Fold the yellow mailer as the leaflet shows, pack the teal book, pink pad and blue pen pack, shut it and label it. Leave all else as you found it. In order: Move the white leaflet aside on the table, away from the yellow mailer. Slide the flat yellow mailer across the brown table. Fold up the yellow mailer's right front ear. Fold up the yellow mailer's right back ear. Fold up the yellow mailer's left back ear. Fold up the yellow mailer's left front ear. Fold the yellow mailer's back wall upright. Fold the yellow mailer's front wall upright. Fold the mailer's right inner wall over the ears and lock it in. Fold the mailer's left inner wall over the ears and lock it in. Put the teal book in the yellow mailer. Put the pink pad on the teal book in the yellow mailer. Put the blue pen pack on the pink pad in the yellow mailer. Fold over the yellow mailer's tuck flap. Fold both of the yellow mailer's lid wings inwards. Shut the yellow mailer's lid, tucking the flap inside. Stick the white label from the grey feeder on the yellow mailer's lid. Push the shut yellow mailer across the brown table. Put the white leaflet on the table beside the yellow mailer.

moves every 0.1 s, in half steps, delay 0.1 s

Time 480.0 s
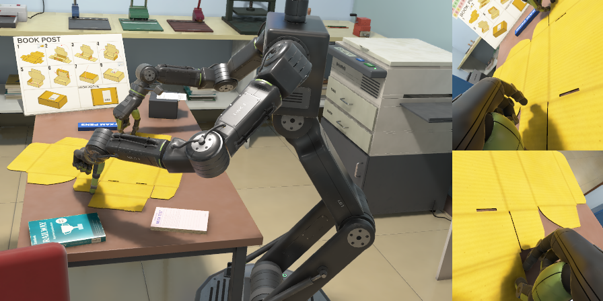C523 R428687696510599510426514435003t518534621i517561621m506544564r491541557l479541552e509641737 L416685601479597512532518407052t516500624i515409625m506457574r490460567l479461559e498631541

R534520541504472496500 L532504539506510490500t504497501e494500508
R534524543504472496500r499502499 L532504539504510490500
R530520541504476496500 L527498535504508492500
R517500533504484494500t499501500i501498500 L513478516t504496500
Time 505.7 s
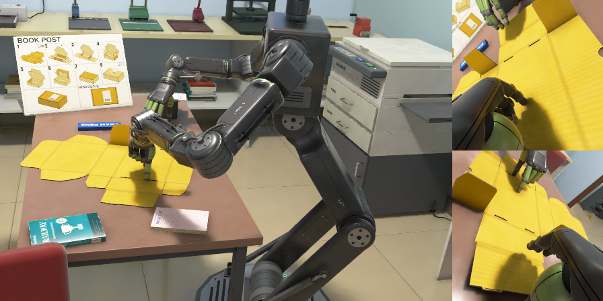C523 R455678706496599489464488408096t515489623i521601626m504606625r487606621l472604603e533636757 L452686626499600500518500402050t515498625i515409625m506457574r490460566l479461559e499632541

R497460424510490494500t499514500i500491499m500488500r500488500l500491504 L502476492t501484500i501518500m500500497r500500497l500500497
R497452414510488492500t499512500i500492499m500488500r500488500l500493503 L489464486502500500500t502473497i502529497m500500497
R497456414510488492500t500513500i500489500m500488500r500488500l500488503 L479466481t502467493i503532491m500500497r500500497l501500497
R495464416510490494500t500507500i500487500m500488500r500488500 L469480473504498502500t499516499i499484497m500500503r500500502l500500502
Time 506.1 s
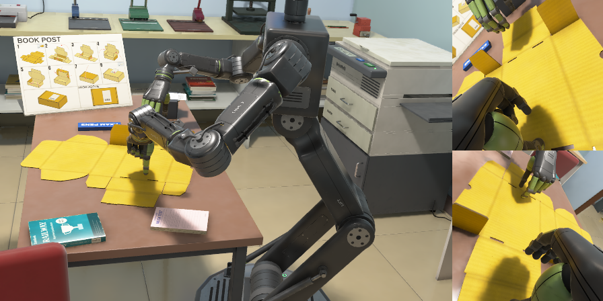C523 R454670691502600495470496405065t515508624i521588625m504589625r487589622l472592608e524637753 L451682624500600500518500402015t516475624i516433624m506457571r490460563l479461556e499630540

R491474416506492496500t500505500i501495500m500495500r500495500 L461492468504498502500t499523497i498476495r500500503l500500504
R483486417504494498500t500503500i501496500m500495500r500495500l500496500 L457498464504498500500t499522495
R477498417502496498500t500504500i500497500m500499500l500496500 L455498466504498500500t499506493i499496493
R473506421t500501500i500498500m500498500l500499500 L455498466506496502500t500499493
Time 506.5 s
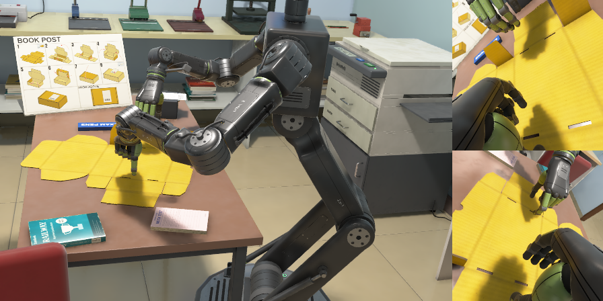C523 R451666673505600500476501403049t515516624i521579625m504579625r487580622l473581610e510638742 L442681617500600503520503402038t515490619i515416618m506457574r490460566l479461560e498628539

R471512429t501508499i500495499m500497499l500499500 L457498466t500492498i501508498m500500499r500499499l500500499
R468516439t500499500i500499500m500498500 L459500464504498502500t500499498i500501497m500500501r499500500l500500499
R468520453t500498500i500501500 L457498466504498502500t500497494i500501496m500500501
R467524469 L457500468504496502500t500494498i500505500m500500499r500500499
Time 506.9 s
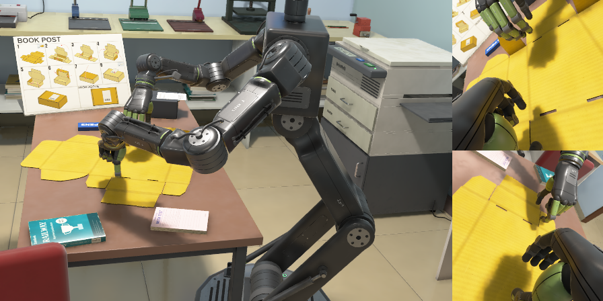C523 R444669658506600500476502403042t515519624i521575625m504577625r487578622l472580610e501639729 L432681610498600507521507403033t515487615i515421613m506457574r490460565l479461559e497627540

R465528483 L457500468504498502500t501498493i501503495m500500499r500500501
R464528497 L457498468504498502500t501499495l500500501
R462530506 L459500470504498502500t500500496m500500501r500500501
R462532510 L465510475504498502500t499501500i500501499
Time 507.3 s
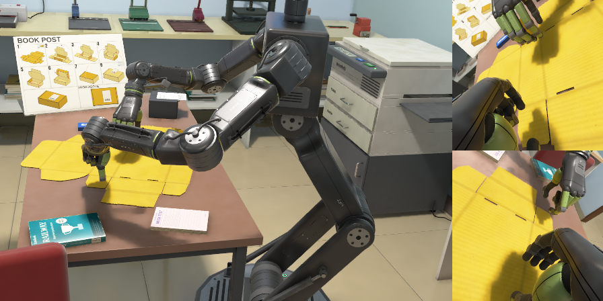C523 R436675655506600500476502403046t515516624i521577625m504577625r487578622l472580610e497639722 L422681603497599510523511403028t516483607i516424608m506457574r490460566l478461560e494627542

R462532512 L475522483t500498500i501505499m500500499r500500499l501500499
R465530513 L488534498500498500500i500501500m500500501r500499500l501500500
R471528513 L498538508m500500501r500499500
R484524509 L502534510m500500501r500500501
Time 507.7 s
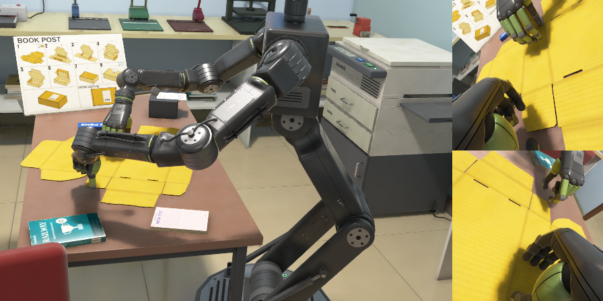C523 R428683657506600500476501403046t515516624i521577625m504577625r487578622l472580610e494637718 L418687600497599512524512404025t516482607i517426607m506457574r490460566l479461560e492629547

R496518506 L502522506
R502518506 L504510506
R504520506502500500500
R504526510
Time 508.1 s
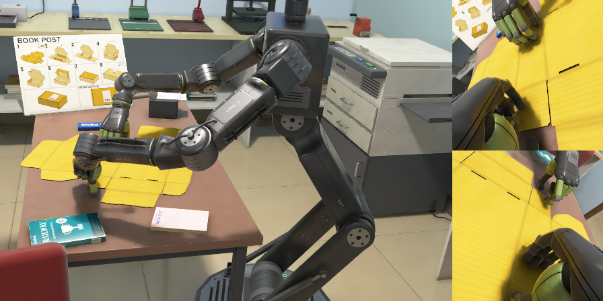C523 R426686658505600499476500403045t515516624i521577625m504576624r487578622l472580610e493637716 L418691601497599512524512404025t516481607i516425607m506457575r490460567l479461560e492631549

R504532510 Lt501501500
Rm499502502
hold
R504532512t499501501i499501501
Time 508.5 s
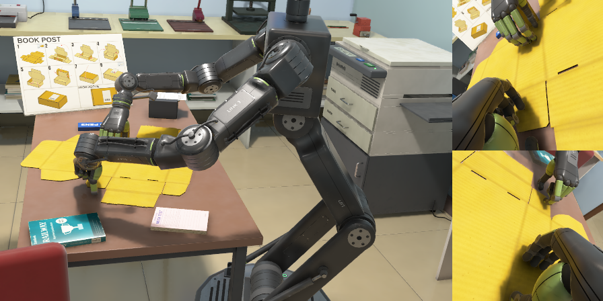C523 R426686658504600499477500403045t515516624i521577625m504576624r487578622l472580610e493637715 L418691601497599512524512404025t516481606i516425607m506457575r490460567l479461560e491631550

hold
Rm499503503 L500502504t502501500
Rm499504503 L500502512498500500500e496494498
L501502520496500498500
L499504522496500498500
Ri499502500 L499502520502500500500t501500500
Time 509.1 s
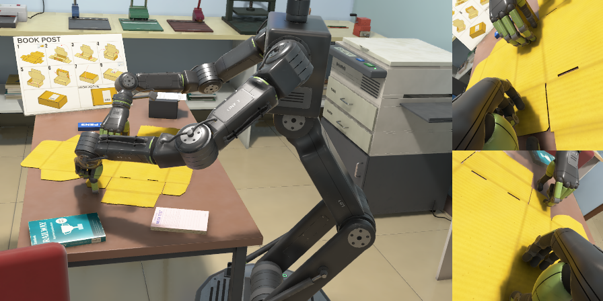C523 R426686658504600499477500403045t515516625i521576626m504576625r487578622l472580610e493637715 L418691603497599510524510404026t517482606i516425607m506457575r490460567l479461560e491630550

Rt499501500m499505502 L501498514514500503500
L500494512528500507500t500499500
Rm498506503 L500490510534500509500t501498500
L500486510534500509500
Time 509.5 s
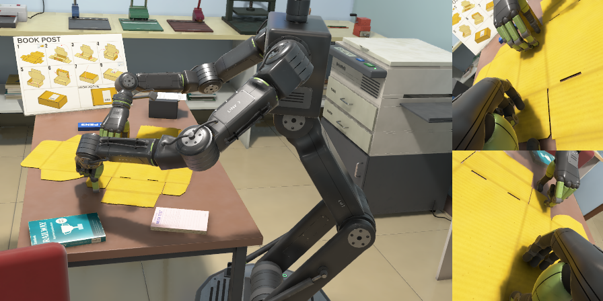C523 R426686658504600499477500403045t515516625i521577625m504576625r487578622l472580610e493637715 L418690605494597522524523406028t517484607i516425607m506457575r490460567l479461560e493633549

Ri500502501 L500480510534500509500t501497499
Rt499501500m498507503 L501472514530500507500t501496498
L501468520520500503500
Ri500503500m499508503 L499466526t502495498
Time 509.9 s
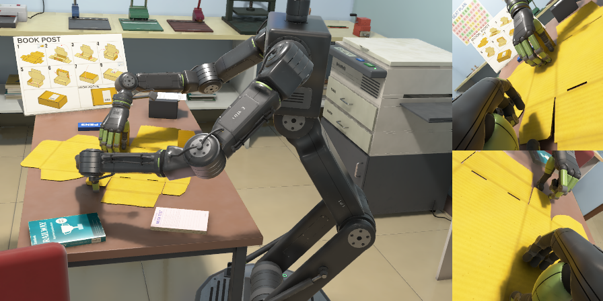C523 R426686658504600499477500403045t515516625i521576626m504575625r487578622l472580610e493637715 L418686605489591540523542412028t516484607i516425607m506457575r490460567l479461560e496636549

L501466536500502500500
Rt499502500m499509503 L502466544492500498500
Ri501503500 L502470552490500496500t502497499
L502478558490498494500t501499500i500501500m500500499r500500499
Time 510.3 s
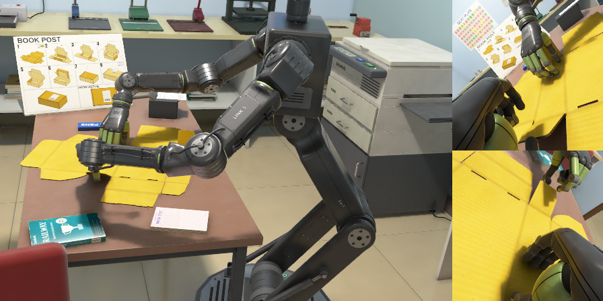C523 R426686658504600499477500403045t515516625i521577625m504576625r487578622l472580610e493637716 L418677609489591539523541412024t516480605i516425607m506457575r490460567l479461560e495633547

Rm500509503 L502490562490494494500t500498500i501504499m500500498r500500498l500500498e486488503
Rm500509503 L503502562490488496500t500494500i501509498m500500497r500500497l500500497
L502516560490486496500t501487498i503515495m500500497r500500497
L500526554494484498500t500489498i502514495m500500497r500500497l501500497
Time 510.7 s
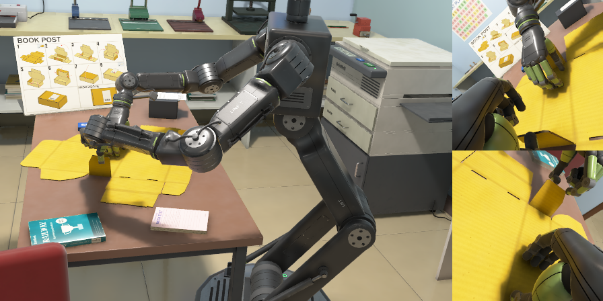C523 R426686658503600499476500403046t515517624i522579625m504577625r487578622l472580610e493637716 L419672620490594532527534410016t518474604i517429606m506456573r490460565l479461558e493630547

Rt498500500 L498526550500480500500t501487496i502513495m500500497r500500497
Ri499499501 L502530544500478500500t500494499i500504500m500500497r500500497l501499498
Rm499509504 L501538536498478500500t501496500i500503502m500500497r500500497l500500498
L499542530498478500500t499509504i498492506m500500503r500500502l500500502
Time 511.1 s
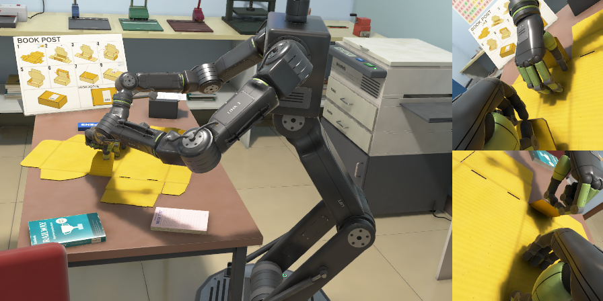C523 R426686658504600499476500403046t516517624i522579626m504577625r487578622l472580610e493637716 L420679630487595528540530414000t518460601i520445601m506457569r490460561l479460555e493633550

Rt498500500i499499500 L499546522496478498500t499510505i498492506m500500503
L499540514496482496500i498491505m500500503
Rm500510503 L498522506498490498500t500503502m500500502r500500502l500500502
Ri499499499m500511503 L498498498t501502501i500498500m500500502r500500502
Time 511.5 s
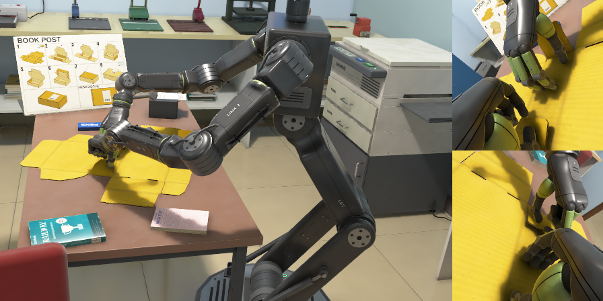C523 R426686658504600498476499403046t515516624i521578626m504576625r487578622l472580610e493637716 L420687635485596523553528420006t517468606i518437608m506457571r490460563l479460557e494637554

L498470488500502500500t500502501i500500499m500500502r500500502l500500502
L497448482500506500500t500505501i500499499m500500502r500500502
Rt497500499i501500500 L497438480498508500500
Rm499512504 L501436480496510498500t500505500i500497500
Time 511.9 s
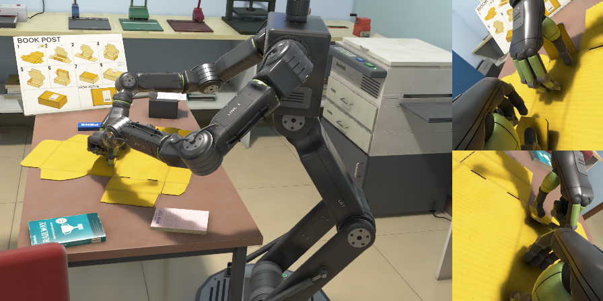C523 R426686658503600499476500403045t516517624i520577625m504576625r487578622l472580610e493637716 L420682632485596523553528420010t517471607i517435608m506457573r490460565l479460559e493635551

Rt497500500 L505432478494512496500t500502500
L513436471492514494500t499503499i499496499l500501500e491456470
L528452461492514494500
Rm499513504 L546472450494514496500t499503500i499497500
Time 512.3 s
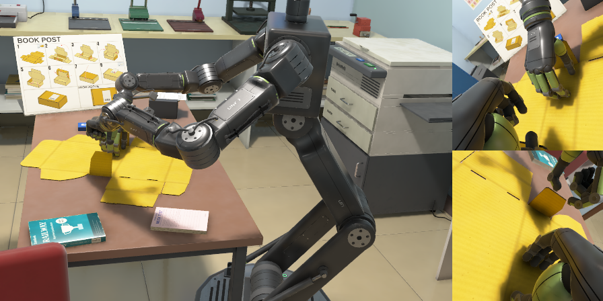C523 R426686658503600498476499403045t515517624i521577625m504576625r487578622l472580610e493637716 L421668627488597520546523414016t517475607i517431608m506457574r490460566l479461559e491627545

L562492439496514496500
R508524506 L569508431496512496500t500502500i500498500
R510504506 L563518425496512498500
R520488503m499513504 L553524420496512498500t500502500i500498500
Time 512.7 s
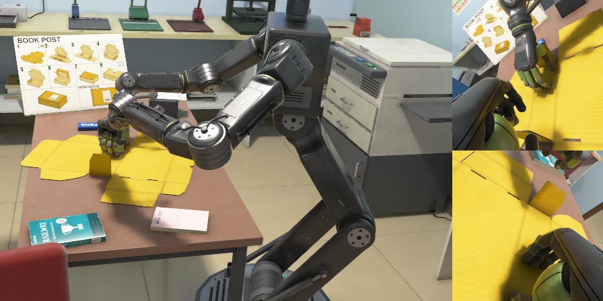C523 R426686659503600499476500403045t513517624i521577625m504577625r487578622l472580610e494637716 L435666612492598517537518409021t516479606i517428608m506457574r490460566l478461559e503621530

R548482498t501500500 L541530412496510496500
R574484495t502500500m500505501 L534536407494510498500t500502500i500498500
R594488496m501492498 L530538407494510498500
R598496496m501489497 L527542413496510498500
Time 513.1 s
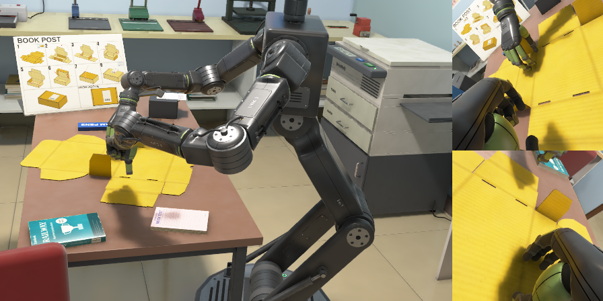C523 R434683658505600500476502403052t514516624i521577625m503590629r487578622l472580610e498640722 L442672595495599515531515406024t517480607i517426608m506457574r490460566l478461559e512618523

R592504496m501490497 L519546425496510498500
R570512497 L512550447496508498500
R536524499 L505552476
R512530500 L504550500e494518510
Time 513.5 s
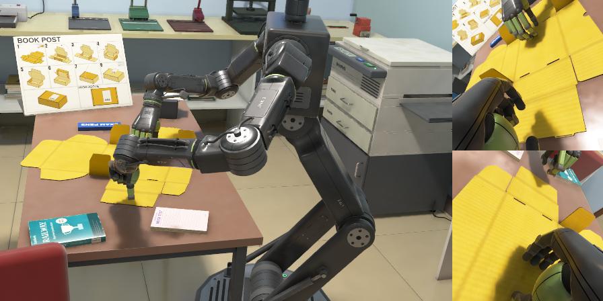C523 R453684657505600501476502403046t515517624i521577625m504578626r487578622l472580610e510646729 L447682579497599512525513404025t517481606i517425607m506457574r490460566l478461559e518618521

R502530502 L502540508
R504532506502498498500 L500526506
hold
R504532508i500502501m499504502
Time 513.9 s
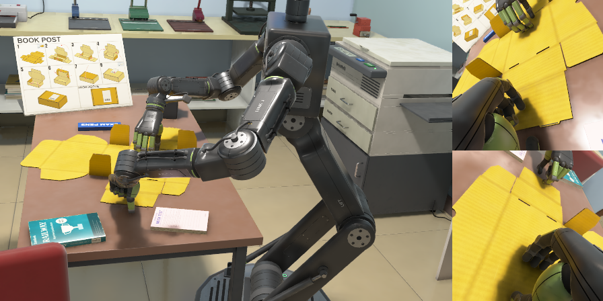C523 R454686656504600499477500403044t515516624i521576625m504575624r487578622l472580610e511647729 L447691579497599512525512404025t517481606i517425607m506457574r490460566l478461559e517621523

hold
Rt500501501i500503501m499505502
L498504506
Rm500506503 L499504516498500500500t500501500
R504534506i500503501 L497504526496500498500
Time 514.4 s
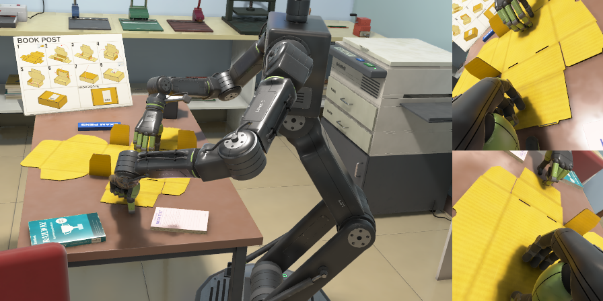C523 R454686656504600499477500403044t515516624i521576625m504575624r487578622l472580610e510647729 L447691579497599511525512404025t517481606i517425607m506457574r490460566l478461559e516621523

Ri500504501m500507502 L497504528496502498500t500501501
Rm499507503 L499502526502502500500
Rm499508503 L501498518516500503500
Ri500505501m499508503 L500494512528500505500
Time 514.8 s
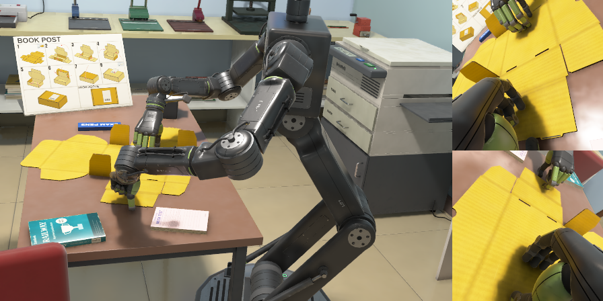C523 R454686656504600499477500403044t515516625i521576625m504575625r487578622l472580610e510647729 L447691583497600509524510403026t516483607i517425607m506457574r490460566l478461559e515622524

Rm499509503 L500490510530500505500t501498499
Ri500506501m500510503 L500482512528500507500
L499476516526500507500t502497499
Rt500501500i500507501m500511503 L499470522520500505500t502496498
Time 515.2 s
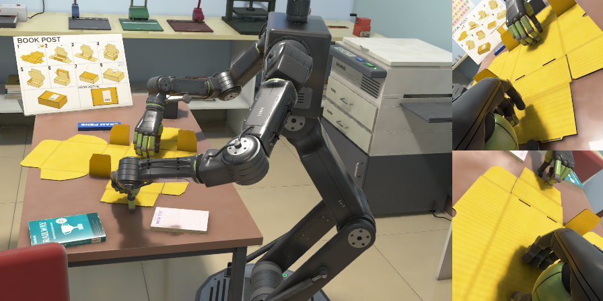C523 R454686656504600499477500403044t515516625i521575625m504574625r487578622l472580610e511647729 L447689584492596528523529407028t515485608i517425607m506457574r490460566l478461559e519625523

Rm499512503 L501466530t502494498
Ri500508501 L502466538502502498500t502493497
Rm499513503 L502468548494502496500t503493497
L502474550490500494500t503492497
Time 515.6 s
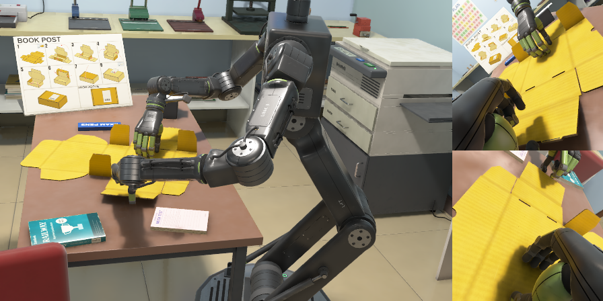C523 R454686656504600499477500403044t515516625i521575625m504575625r487578622l472580610e511647729 L447682585490594534523535409029t515485607i517425607m506457574r490460566l478461559e520623522

Ri500509501m500514503 L502484544486500493500t503493497e480482499
Rt501502500i500510501 L503498522484500493500t503495498
Rm500514503 L502510490480500493500
R504526502i500509500m500513503 L515512467480498493500t502500501
